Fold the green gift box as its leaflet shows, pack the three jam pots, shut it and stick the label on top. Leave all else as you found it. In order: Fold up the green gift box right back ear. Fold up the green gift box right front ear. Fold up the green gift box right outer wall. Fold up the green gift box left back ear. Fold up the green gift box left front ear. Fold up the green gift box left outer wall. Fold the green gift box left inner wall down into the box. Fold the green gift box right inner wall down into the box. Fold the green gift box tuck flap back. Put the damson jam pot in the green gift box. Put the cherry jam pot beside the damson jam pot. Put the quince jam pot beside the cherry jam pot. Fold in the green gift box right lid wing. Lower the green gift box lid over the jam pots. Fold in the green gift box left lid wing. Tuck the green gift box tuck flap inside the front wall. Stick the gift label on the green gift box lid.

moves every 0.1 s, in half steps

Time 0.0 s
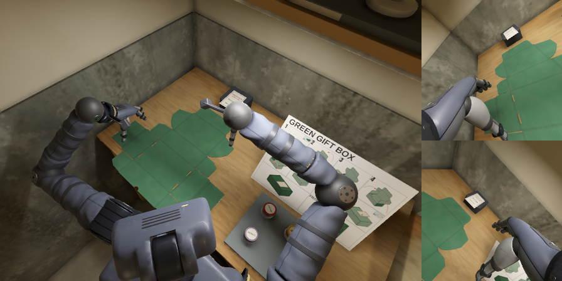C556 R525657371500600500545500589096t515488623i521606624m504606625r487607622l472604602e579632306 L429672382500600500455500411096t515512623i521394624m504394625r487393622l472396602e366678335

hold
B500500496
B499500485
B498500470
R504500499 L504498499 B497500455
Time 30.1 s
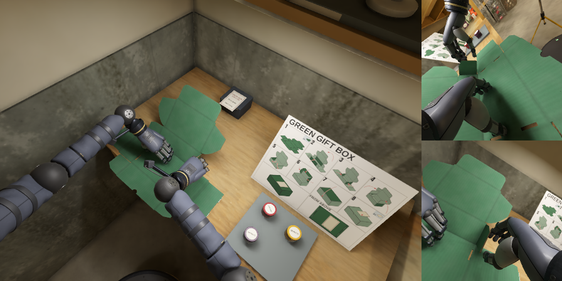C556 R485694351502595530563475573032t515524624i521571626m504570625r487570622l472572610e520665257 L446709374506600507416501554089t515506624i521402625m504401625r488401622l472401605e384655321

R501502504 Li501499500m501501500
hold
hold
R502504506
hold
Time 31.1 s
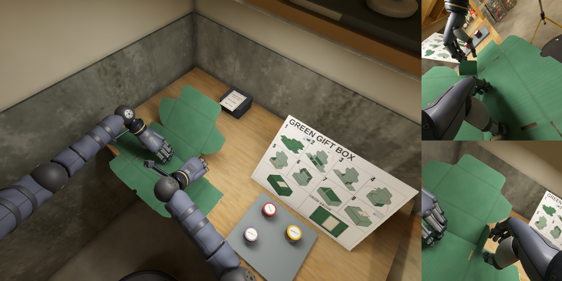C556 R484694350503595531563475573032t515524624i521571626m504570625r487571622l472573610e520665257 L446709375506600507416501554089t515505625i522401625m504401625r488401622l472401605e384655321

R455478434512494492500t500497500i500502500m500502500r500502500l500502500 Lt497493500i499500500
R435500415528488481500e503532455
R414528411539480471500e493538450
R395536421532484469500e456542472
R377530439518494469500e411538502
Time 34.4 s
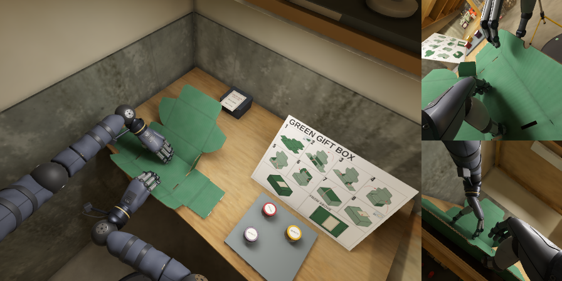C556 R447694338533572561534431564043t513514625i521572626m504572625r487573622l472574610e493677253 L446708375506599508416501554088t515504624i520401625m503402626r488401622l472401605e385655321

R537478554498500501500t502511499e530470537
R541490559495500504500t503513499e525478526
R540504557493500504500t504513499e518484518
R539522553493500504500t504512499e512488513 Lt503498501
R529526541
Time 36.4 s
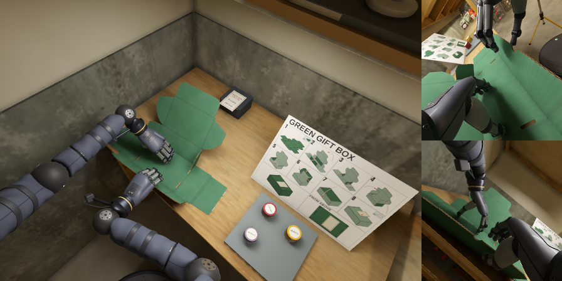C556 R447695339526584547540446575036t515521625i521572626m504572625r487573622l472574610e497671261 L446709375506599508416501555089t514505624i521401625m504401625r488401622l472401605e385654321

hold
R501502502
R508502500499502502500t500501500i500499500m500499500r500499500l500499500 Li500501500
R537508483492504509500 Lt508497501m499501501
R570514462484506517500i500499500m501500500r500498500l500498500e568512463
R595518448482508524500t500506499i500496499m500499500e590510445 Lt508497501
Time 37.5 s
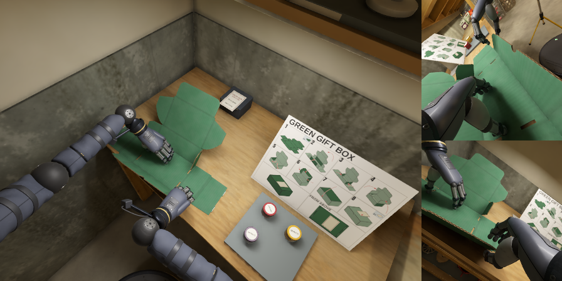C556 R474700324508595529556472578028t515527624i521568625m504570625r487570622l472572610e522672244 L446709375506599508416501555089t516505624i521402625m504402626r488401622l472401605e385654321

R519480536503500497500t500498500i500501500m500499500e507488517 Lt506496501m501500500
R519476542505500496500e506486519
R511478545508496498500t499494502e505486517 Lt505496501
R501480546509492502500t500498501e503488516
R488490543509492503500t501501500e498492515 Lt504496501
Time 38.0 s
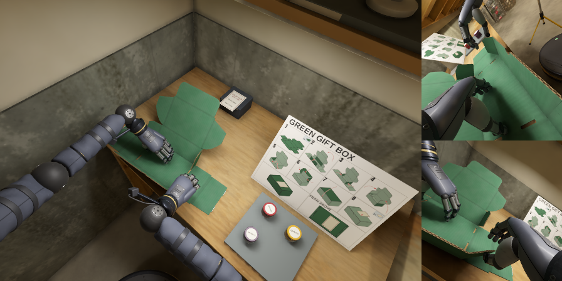C556 R478694335508594534554467578033t513521625i521569625m504569625r487570622l472572610e524669249 L446709375506599508416501554089t517505625i521402625m504402625r488401622l472401605e385654321

R479498542509490503500t503502500 Lt503496501
R472504538505490503500t503503500
R469510535500492506500t503502500
R466514533493494511500t503502500
R467520529486496515500 Lt502496500
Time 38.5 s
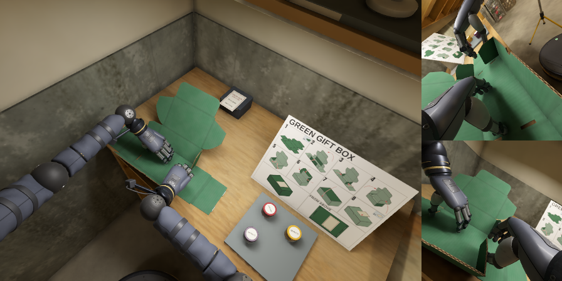C556 R470695345500593536549468581030t514524625i521569625m504569625r487570622l472572610e519668254 L446709375506599508416501554088t517505625i521402625m504402625r488401622l472401605e385654321

R465526523478498517500
R466530519472500519500t503501499
R466530510472502519500e468494526
R471526502475504514500t502499500e473494523 Lt501495501m500500501
R483516499483504507500
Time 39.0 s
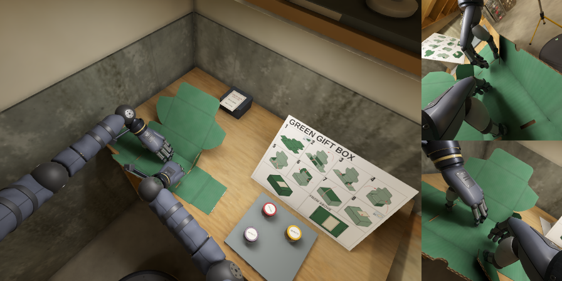C556 R461703347485598514553496585027t517527624i521569625m504569625r487570622l472572610e511667261 L446709375506600508416501554089t516505624i521402625m504401625r488401622l472401605e385655321

R498502499496502501500
R516482497512498492500t500498500 Lm500501500
R531464493526496482500t499498500
R542454481528498477500
R543456470526500475500t498498501
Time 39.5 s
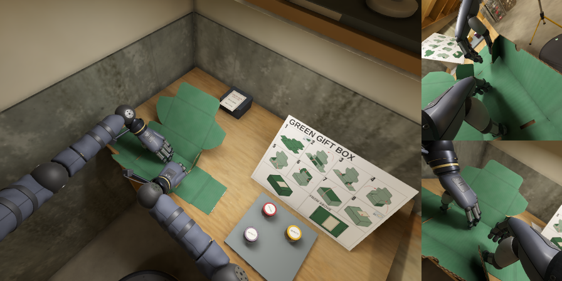C556 R466696345495596527551480584029t516525624i521569625m504569625r487570622l472572610e516667257 L446709375506600508416501554089t516505624i521402625m504401625r488401622l472401605e385655321

R538464459521500479500 Lt501495501
R530474453514502485500t499500500e539498469 Lt501494502i500499500
R518488469
R506498492 Lt501494502
hold
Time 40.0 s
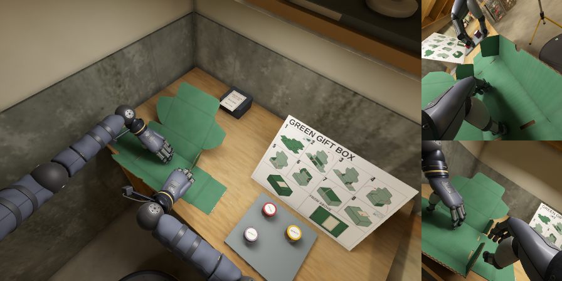C556 R473690336505592538548465580030t515524624i521569625m504569625r487570622l472572610e524667251 L446709375506600508416501554089t516505625i521401625m504401625r488401622l472401605e385654321

hold
Lt500494501i500501500
Lm501501500
R501502504
R502502506 Lt500495500
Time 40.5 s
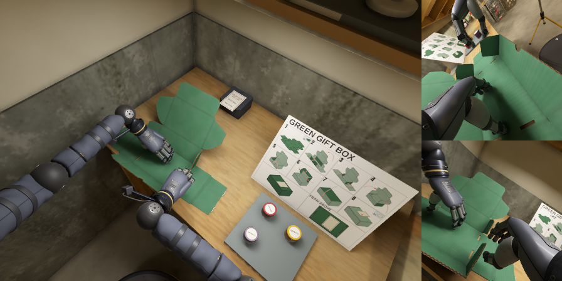C556 R473690337505593537548465580030t515524624i521569625m504569625r487570622l472572610e524667251 L446709375506600508416501554088t515504625i521402625m504401625r488401622l472401605e385654321

hold
Lt500495500
R501500502 Lt500495501
Lm501502501
R502502499t500499500i500502500m500502500r500502500l500502500 L498510499
R504502493 L499496496i501500501
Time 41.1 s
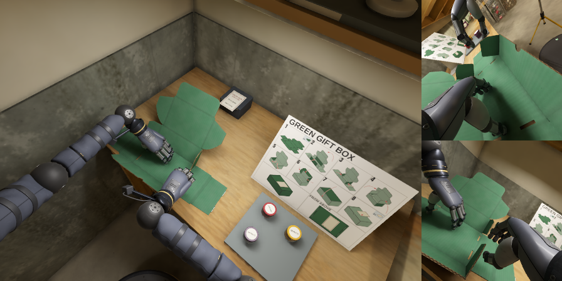C556 R473690337505593537548465580030t515524624i521569625m504569625r487570622l472572610e524667251 L446709375506600508416501554088t515505625i521402625m504401625r488401622l472401605e384655321

R506502484t500497500i500503500m500503500r500503500l500503500 L508488479
R506500477502500499500 L525488453t500498500m499500500
R507498475t500496500i500503500m500503500r500503500l500503500 L532494427498500501500t500503499m499499499
R506500473 L535498414t500504499i499500499
R505502474t500496500i500503500m500504500r500503500l500503500 L525502423498500501500
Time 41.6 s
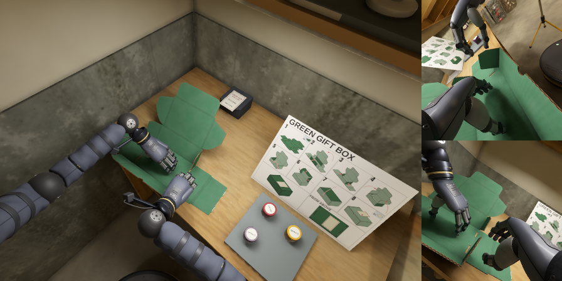C556 R475690331506592538548464580039t515520624i521574625m504573625r487574622l472576610e526668247 L452707360506600506416501554086t515503625i521402626m504402625r488401622l472401605e380662315

R501500475 L505504446t500502500m500499500
R497500476t500497500i500504500m500504500r500504500l500504500 L483504465
R489502476m500502500r500503500e501504496 L471506473
R474510462507508502500t500497500i500503500m500503500r500503500l500503499e484518490 L464506471498502501500
R450522440521520506500i500502500r500502500e456542472 L457504461498506501500
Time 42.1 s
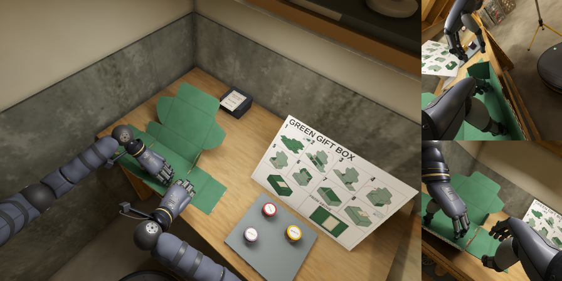C556 R473691323506592540550463578048t515516624i521578625m504578625r487579622l472581609e526670244 L448708349505600506416501554088t515505625i520401625m504401625r488401622l472401605e371668309

R429540417535532510500t500496500i500503500m500503500r500503500l500503500e425564452 L450502452500508500500
R413556399546542515500e395572438 L446500447500512500500
R414564403546542515500t500497500i500503500m500503500r500503500l500503500e383568425 L452500452500512500500
R429564423540534513500e387554409 L464500465498510501500
R457566455525522507500e413534412 L479500479498506501500
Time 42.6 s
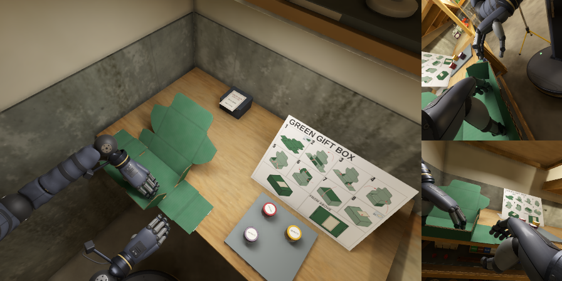C556 R452704301514572568576448539056t515512624i521582625m504582625r487583622l472585609e500687225 L435708337506600505422501562088t515505624i521401625m504401625r488401622l472401605e357670302

R486566481e449516436
R502562499e480506468 L503498524501498498500
R506558506e493502492 L511492572505496494500
R507556508e496500501 L513490592506496494500
R506552506e495500504 L512494582506496494500
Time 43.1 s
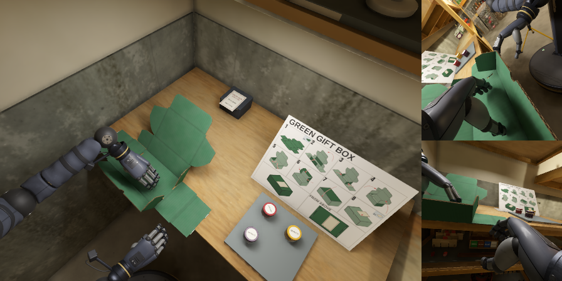C556 R451721299516569570578447534057t515511624i521582625m504583625r487583622l472585609e492689217 L436707348509599508421502561088t515505625i521401625m504401625r488401622l472401605e361667307

R506546505 L509508551
R505540503501500502500 L504524522
R503528503 L501526504
L498518501
hold
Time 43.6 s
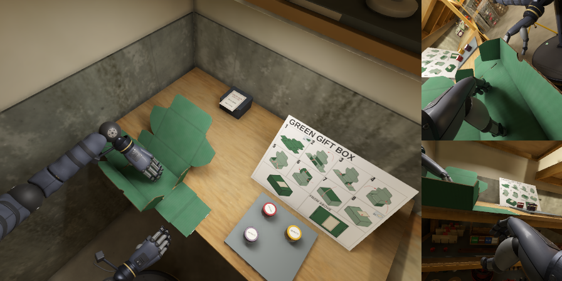C556 R452730300516569571578448534057t515511624i521582625m504583625r487583622l472585609e490689217 L438709355510599511420501560090t515506624i521401625m504401625r488401622l472401605e365666309

hold
Lt500498500
R510500512 Li500501501
R523500528 Lt500497500
R531500541500502500500 L496516501t500497501
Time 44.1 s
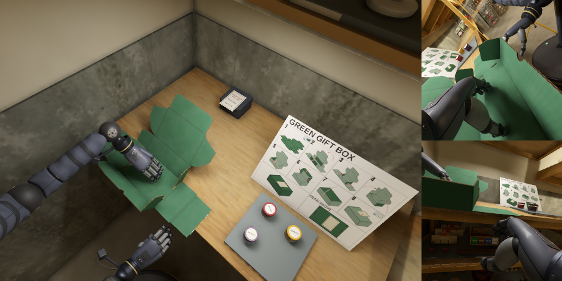C556 R454730303516569571578448534057t515511624i521582625m504583625r487583622l472585609e492689219 L438709355510599511420501560090t515506624i521401625m504401625r488401622l472401605e365666309

R531502539 L496516501498500499500
R522488525498500499500 Li501501500
R515464508496498499500e528496504
R506446500493494498500 Li501502500
R499438502491492497500
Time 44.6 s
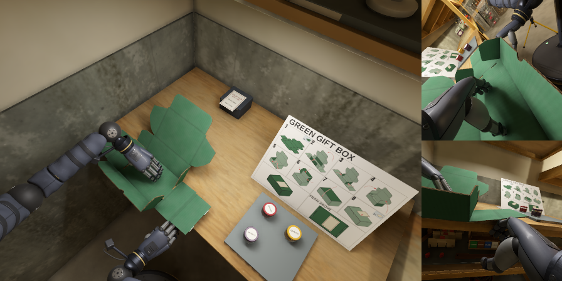C556 R459723307515571569577448536056t515511624i521582625m504583625r487583622l472585609e498688221 L438709355510599511420501560089t515506624i521401625m504401625r488401622l472401605e365666309

R496436507489488497500
R493436512486484496500i500502500 Lt499497500
R499436517489478497500e539488517
R509434524491472498500e560482519 Lt499496501
R519440528491466498500i500502500e572474518 Li500503501
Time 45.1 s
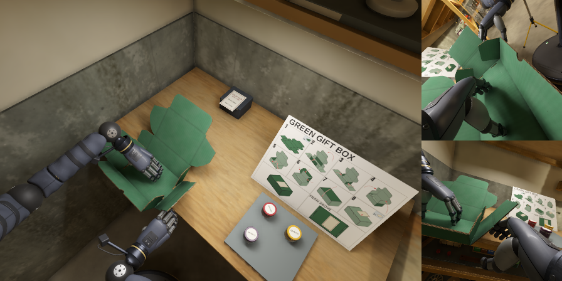C556 R459705310506578563568451555057t515511624i521583625m504583625r487583622l472585609e508685223 L438709355510599511420501560090t515506624i521401625m504401625r488401622l472401605e365666309

R520454532493462498500e576468517
R517470543494462494500e570464525
R509488556492462486500e554464540
R495498566490460482500e543462554
R484502565487454479500 Lt500496500
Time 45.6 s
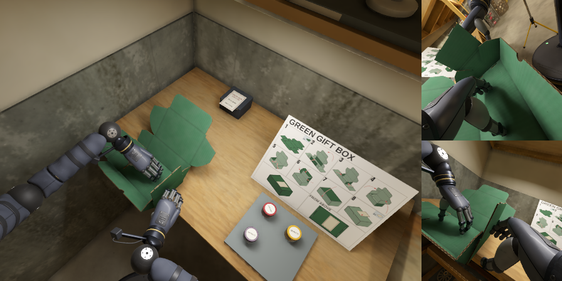C556 R462698322492583556539451578057t515511624i520583625m504583625r487583622l472585609e524676232 L438709355510599511420501560089t515506625i521401625m504401625r488401622l472401605e365666309

R482500549488460483500
R491500526i501502501 Lt500495500
R505502496501508504500i502504501
R524504470510538518500i502505501
R537514451514556525500e465544433 Lt500494501
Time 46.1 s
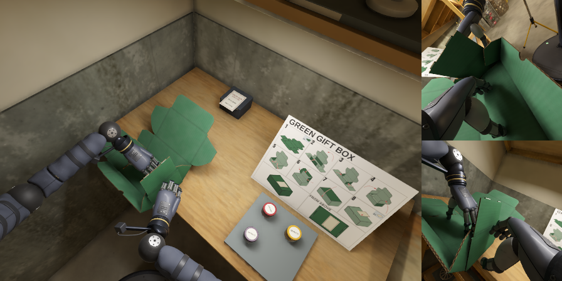C556 R462698325490584554533452581057t515511624i521584626m504583625r487583622l472585609e526674234 L438709355510599511420502560090t515506624i521401625m504401625r488401622l472401605e365666309

R543528443514558527500i501502500e463540432 Lt500494502i501503501
R546528446509546522500t500499500r500501500l500501500e478528436
R549518449502530514500i500499499e506508444
R558480457493508504500t500498500i499499499m500502500r500502500l500501500e546480459
R565428466480484496500e586448480 Li501503500
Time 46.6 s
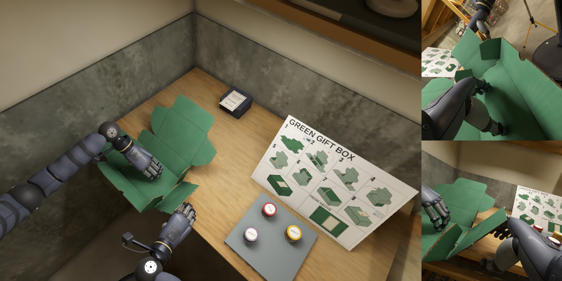C556 R475700311496580560564456563059t515510624i522584625m504583625r487584622l472586609e526678219 L438709355510599511420501560089t515505624i521401626m504401625r488401622l472401605e365666309

R563394473472470490500t500498500i499501500m500502500r500502500e601426503
R554386477471466486500l501501500e593418518 Lt501494501
R535414485476474489500i500501500e566436518
R515460495488488495500l500501500e528468510 Li501503501
hold
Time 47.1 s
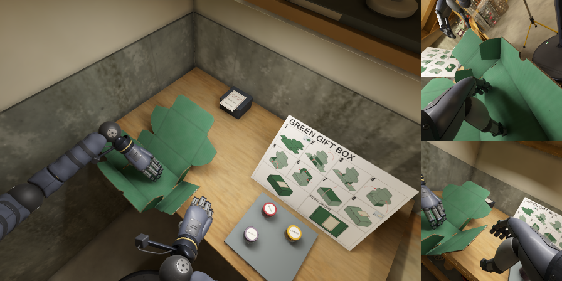C556 R487677304492591540544467583062t514508624i521585625m504585625r487586622l473588609e546661221 L438709355510599511420501560089t515506624i521401625m504401625r488401622l472401605e365666309

Li501504501
hold
hold
R482488529493478496500 L498482499t500494500i501505500m500502500r500503500l500501500
R462472555485456492500 L498448499t500489502i500506501m500503500r500505500l500504502
R457468563477438486500 L499424504t500480501i499510501m500507500
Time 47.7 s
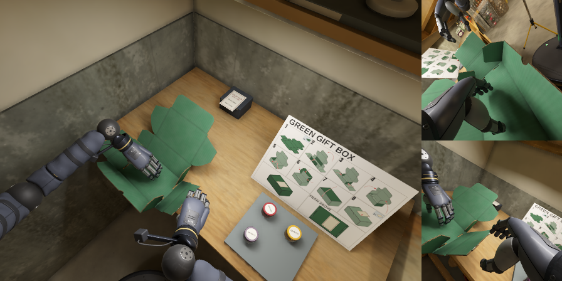C556 R483675310489593534529471591062t514508624i521585625m504585625r487586622l472588609e547658228 L438703355510599511420502560079t515499625i522406626m504403625r488404622l472403606e364665310

R453474558472428483500i500501500m500501500 L498426501t501478500i499511501m500508500r500505500l501505502
R453480552476432484500e504434589 L496440501498494499500t500505498i500500499m500504500l501501501
R452486550481440485500t500497500i500503500m500504500r500503500l501501500 L494458508494488500500t500509499i500497499m500503500r500505500l500504501
R454496554489448485500 L487470521490478501500t499511499i500498499m500502500
R453504560495456485500t501496500i500503500m500503500r500504500 L482474531487466500500t500500499i500502499m500504500r500504500l500503501
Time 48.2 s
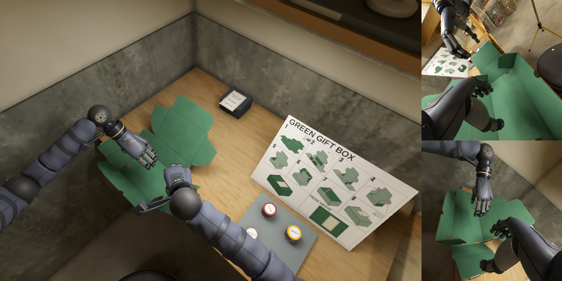C556 R471671324492599508469490594067t514506624i521588625m504588625r487588622l473589609e546643251 L436689358509599507415504552067t515493625i521411626m504411625r488411621l473411609e362661314

R453510560501462481500t501496500i500504500m500503500r500504500l500503499 L478478536483456499500t500502500i500499500m500501500r500503500l500501500
R455514560506464479500t500496500m500503500 L475480541481450499500t500494500i500503500m500503500r500505500l499502500
R459520556509468481500t500495500i500504500m500505500r500504500l499505498 L472484546481446499500t500497500i500505500m500503500r500503500l499499499
R461522551509472481500i500503500 L473486548483444499500t500496500i500505500m500505500r500505500l499498499
R466526546507476483500t500495500i500505500m500505500r500505500l500504499 L476492545485446500500t500496500i500505500m500505500l499497498
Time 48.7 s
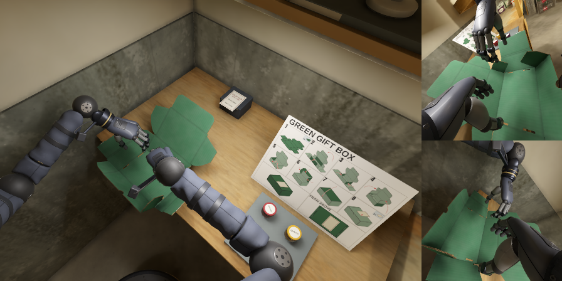C556 R459675340508599511439496579079t515500624i521593625m504594625r487594622l472594607e534639268 L429684369510599494401510506059t515490625i521416625m504416625r488416622l473417611e359660314

R470532538507482488500 L478496544488452502500t500496500i500502500m500501500r500504500l499502498
R475544528506490492500t500496500i500504500m500503500r500504500l500503499 L480502546490454503500t500486499i500507500m500503500
R482562518t500498500l500503499 L485506548493454504500t500496500i500504500m500505500r500503500l500500498
R487596512502498499500e477538492 L491510553493452504500t500494499i500505500m500504500l500501499
R492620509e475548487 L492514557493450504500t500502500i500502500m500503500r500503500l500503500
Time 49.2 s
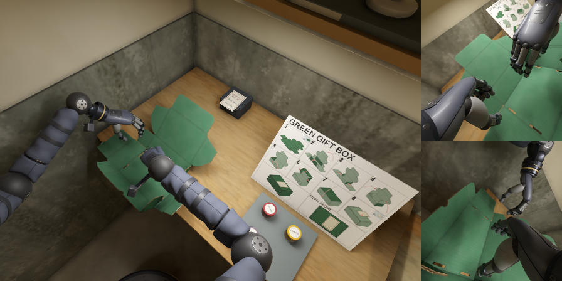C556 R453691348514598516431498573089t515495624i521599625m503598625r487599622l473598606e525644272 L424684382511599489409506460043t515480624i521423625m504422625r488421622l473419609e359659314

R495604504 L494518556495450504500t500498500m500501500
R498574501 L495520554495454504500t500494499i500504499m500502499r500503500l500503500
R500548500 L496516547495460504500t500499500i500502500m500501500
R501532498 L496512537497466503500t500493499i500505500m500503500
R501516498 L499506519500480500500t500504501i500499501
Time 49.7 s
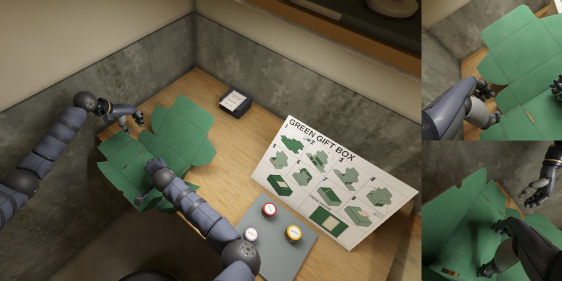C556 R452709349514598516431498572090t514493624i521599625m503598625r487599622l473598606e520652269 L423689396513598488432500426035t515476624i521427625m504424625r488425622l473423609e363658316

Li500499500
R506516498t502502501 L501502502i500498500
Rt503503501i501499500
hold
Rt504503501
Rt504504501 L501502504
Rt505504501
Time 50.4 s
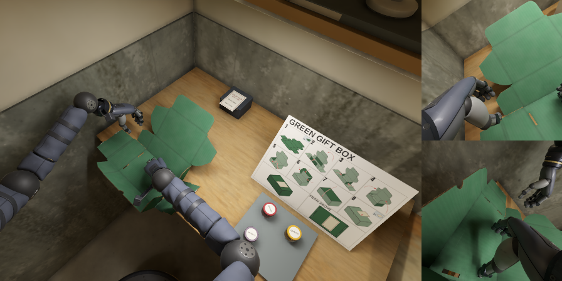C556 R452709349514598516431498572090t513494624i521599625m503598625r487599622l473598606e520652270 L423689397514598489434501425039t515480625i521426625m504426625r488425622l473423609e363659316

Ri501499501 L503502503
Rt505505501
Rt506505501
hold
Rt506505501i501498500 L507510508
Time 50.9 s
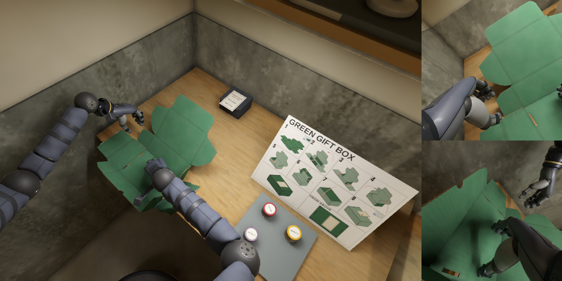C556 R452709349514598516431498572090t514494624i521599626m503598625r487599622l473598606e520652269 L423689397514598490434501425039t515480625i521426625m504426625r488425622l473423609e364659316

L518528518
L523542522
Rt507506501 L523546520
L514544512
Rt507507502i500497501 L501542498
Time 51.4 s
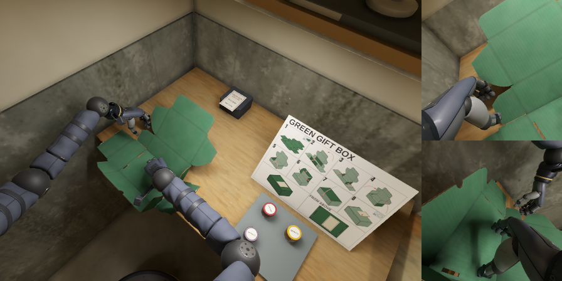C556 R452709349514598516431498572090t514494624i521600625m503598625r487599622l473598606e520652270 L428700401514598489434501425039t515480625i521426625m504426625r488425622l473423609e371659318

L490536486
L483526480
L480508477
Rt507507501i500497500 L478486475
Rt507508501i500496500 L479472471
